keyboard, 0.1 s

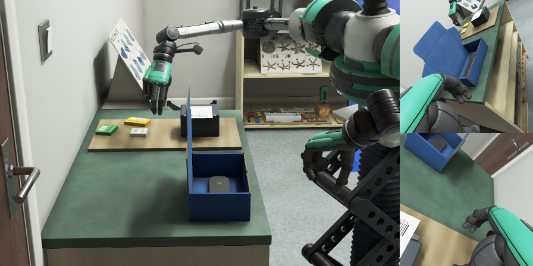R -124 562 1754, -10 100 1, -16 0 -99, 64, tips 15 7 124, 24 86 125, 7 86 125, -10 40 66, -21 39 59. L 249 512 1110, -9 99 10, 61 14 -78, 44, tips 14 -17 124, 24 -77 125, 6 -76 125, -10 -40 66, -22 -39 60. Base. Camera 682, 0 35 94, 100 1 0

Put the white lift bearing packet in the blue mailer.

R> a16 f14 w10 q1 x1 L> x1
